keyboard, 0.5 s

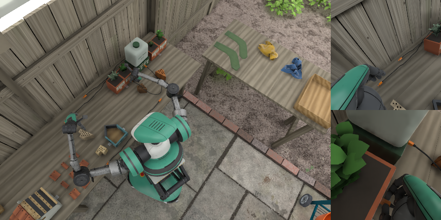R -165 1644 1028, -43 88 -19, 53 42 74, 1, tips 17 35 106, 18 57 108, 7 45 62, -10 43 56, -22 42 51. L -456 1371 530, 19 97 13, 59 -1 -81, 96, tips 15 12 123, 21 -106 124, 4 -106 125, -13 -107 122, -28 -104 102. Base. Camera 1678, 7 91 42, 100 -8 0

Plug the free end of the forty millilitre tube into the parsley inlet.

R> d10 f2 s6 z7 thumb -2 -14 5 index -3 15 5 middle 0 -1 2 ring 0 0 2 little -1 -1 1
